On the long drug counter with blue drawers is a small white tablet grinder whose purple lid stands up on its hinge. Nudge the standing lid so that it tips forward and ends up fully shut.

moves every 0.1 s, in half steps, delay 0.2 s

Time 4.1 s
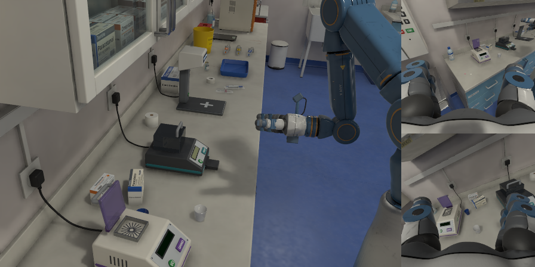C529 R545615474402507519520543588115t500428616i515570617m485570617e585536476 L572610295424507565565506575115t500572616i515429617m485429617e640533265

hold
R493500496500498494500t500505500i500494500m500494500
R481502488501494484500t500511500i500488500m500488500
R467504479501488475500t500511500
R459506475501486469500t500510499i500490499m500490499
R454506473502486467500t500510499i500490499m500490499
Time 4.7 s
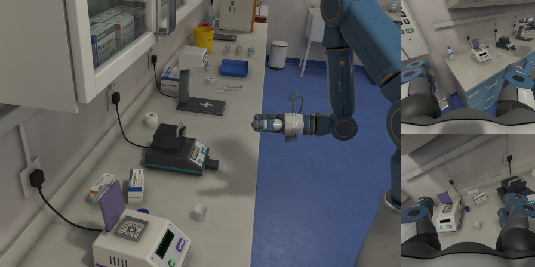C529 R542616472402515516521541589105t500435617i515563618m485563618e584533474 L572610295424507565565506575115t500572616i515429617m485429617e640533265

R452506471502486467500t500511500i500489500m500489500
R449506470502484467500t500503500i500499500m500499500
R445506469502482467500t500508500i500494500m500494500
R442508465502482467500t500502500i500497500m500497500
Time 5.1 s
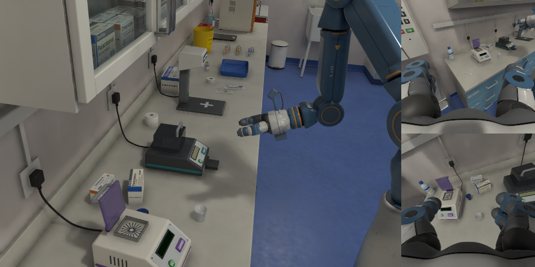C529 R532617466408538505520535592082t500447616i515551617m485551617e579521462 L572610294424507565565506575115t500572616i515429617m485429617e640533265

R438510462504482468500t500504500i500495500m500495500
R433510459505480468500t500506500i500495500m500495500
R428512455505480468500t500516498i500488499m500488499
R421512451506480473500t500503500i500497500m500497500
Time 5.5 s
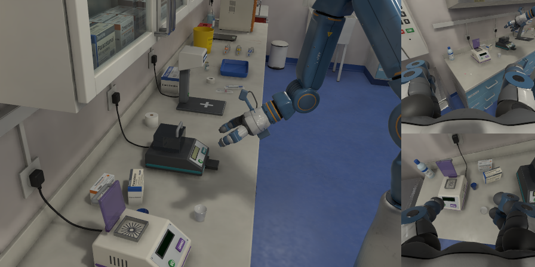C529 R518619458420560494514528595076t500450616i515548617m485548617e577512451 L572610294424507565565506575115t500572616i515429617m485429617e640533265

R414514447508480475500t500497500i500501500m500501500
R412516444508482480500e463522499
R412514446509484484500
R414514447509486490500i500502500m500502500
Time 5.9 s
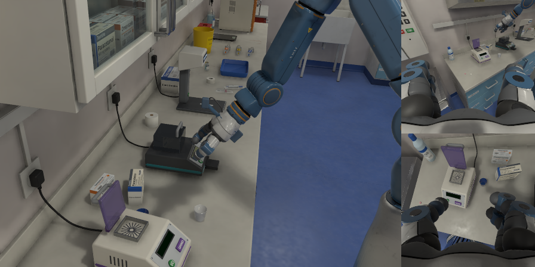C529 R500622446435575487504521598066t500455616i515544617m485544617e572512446 L572610294424507565565506575115t500572616i515429617m485429617e640533265

R414514445511488497500
R412516444514492502500
R413516442515494507500
R420512446515496511500
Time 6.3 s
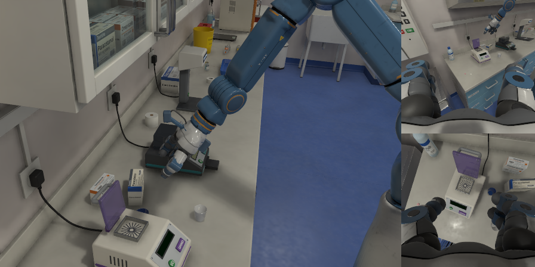C529 R480626434441579487495513599071t500452616i515546617m485546617e560519444 L572610295424507565565506576115t500572616i515429617m485429617e640533265

R431510458517498513500
R456504474511500512500
R481500492
R499498504
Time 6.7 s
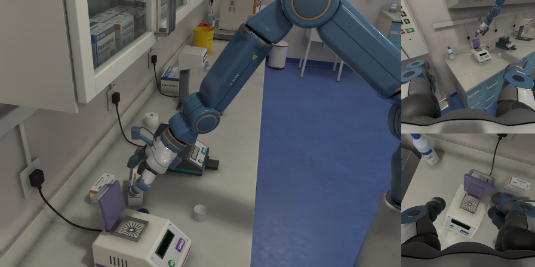C529 R464629422435576493491501600072t500452616i515546617m485546617e546525425 L572610294424507565565506576115t500572616i515429617m485429617e640533265

R503500505502500501500
hold
hold
R496500501i500499500m500499500
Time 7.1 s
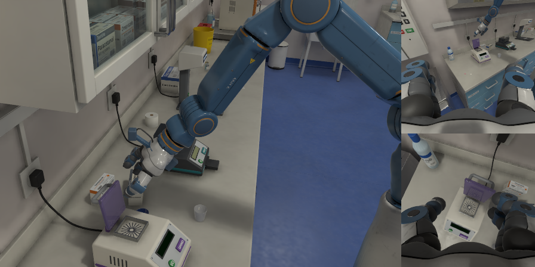C529 R463629422434575495492500600072t500452616i515546617m485546617e544526420 L572610295424507565565506575115t500572616i515429617m485429617e640533265

R472506510499500502500t500506500i500494500m500494500
R442514518498500506500t500511500i500488500m500488500
R422522522498500506500t500512500i500488500m500488500
R416526522500500506500t500512500i500488500m500488500
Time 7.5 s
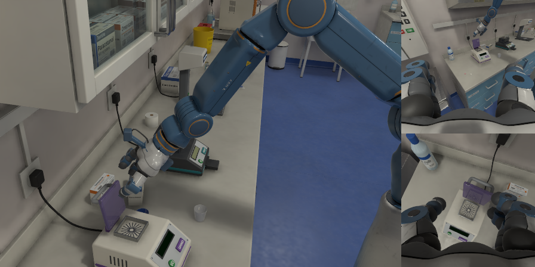C529 R458630423433574495492500600067t500454616i515544617m485544617e543527421 L572610294424507565565506575115t500572616i515429617m485429617e640533265

R425526521500500506500t500513500i500488500m500488500
R438524519500500506500t500513500i500488500m500488500
R451526516t500504499i500497499m500497499
R463528512t500511496i500491497m500491497
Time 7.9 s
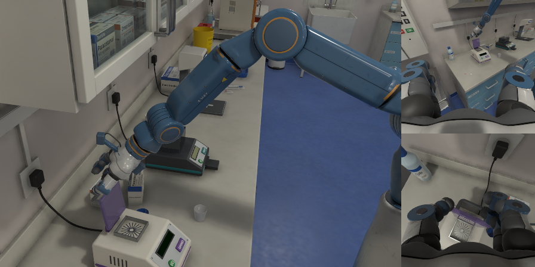C529 R441636428430572494492500600040t500468616i515531618m485531618e537542429 L572610294424507565565506575115t500572616i515429617m485429617e640533265

R478528510499500502500t500504500i500495500m500495500
R493526504t500508497i500494498m500494498
R512514495t500499501i500501501m500501501
R531504488500500500500t500502499i500498499m500498499
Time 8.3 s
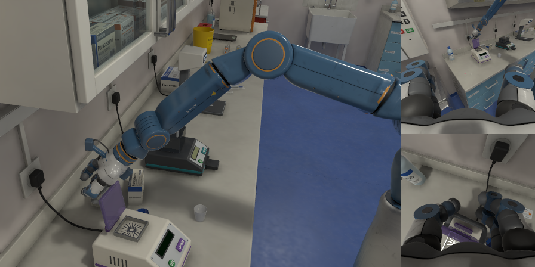C529 R434642430429571494492500600024t500476615i515524617m485524617e534556435 L572610295424507565565506575115t500572616i515429617m485429617e640533265

R545492484501500498500t500507497i500493498m500493498e503450463
R555488483499500496500t500500501i500500501m499500500e508444467
R560490483499502496500t500504499i500496499m499496499e511444464
R562496481501502496500t500495503i500503502m500503502
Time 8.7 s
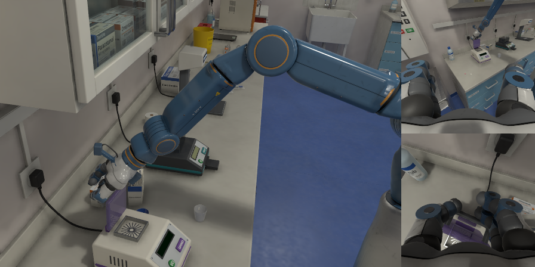C529 R442643427430571494492500600017t500480613i515520616m485520616e534550429 L572610294424507565565506575115t500572616i515429617m485429617e640533265

R565506480502500494500
R563512479
R558520482499500496500
R551528484499500496500t500499500i500501500
